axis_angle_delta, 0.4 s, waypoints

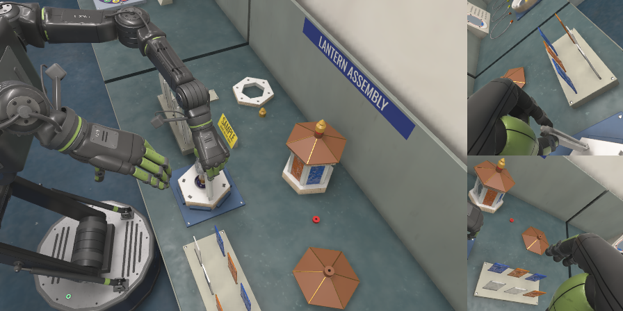R 399 -285 1201, 0 0 -100, 100 0 0, 96, tips 15 -12 123, 21 106 124, 4 106 125, -13 107 122, -28 104 102. L 531 -115 931, 0 -3 -100, -37 93 -2, 0, tips 15 -36 124, 16 -57 125, 7 -45 63, -10 -43 56, -22 -42 51. Base. Camera 547 -664 1731, 6 60 -80, 100 -10 0

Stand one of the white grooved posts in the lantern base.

right position: 0.0 0.0 0.0; rotation: -0.77 -0.64 -0.02 0.1
left position: -0.1 0.2 -0.5; rotation: -0.32 0.03 -0.95 0.7; thumb: 0.3 -2.3 -1.0; index: 0.4 2.3 -1.1; middle: 0.0 0.1 0.1; ring: 0.0 0.0 0.1; little: 0.0 0.0 0.0
base: 0.0 0.0 0.0
